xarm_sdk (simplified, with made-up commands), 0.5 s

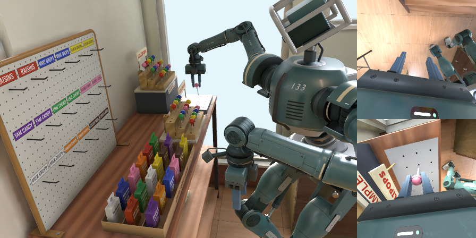R 145 -713 115, 0 0 -100, -83 56 1, 24. L 436 217 124, 0 0 -100, -72 -69 0, 53. Base. Camera 775 756 686, -29 -85 -44, -93 36 -9
right.set_servo_cartesian([145.3, -712.8, 115.1, 179.7, 0.0, -124.0])
right.set_gripper_position(188)
left.set_servo_cartesian([435.6, 216.8, 124.2, 179.9, 0.2, -46.3])
left.set_gripper_position(408)
base.move(0.0, 0.0, 0.0)

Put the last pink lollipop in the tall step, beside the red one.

right.set_servo_cartesian([201.1, -647.0, 190.4, 180.7, -0.3, -124.3])
right.set_gripper_position(160)
left.set_servo_cartesian([435.6, 216.8, 124.1, 179.9, 0.2, -46.3])
base.move(0.0, -0.1, 0.0)
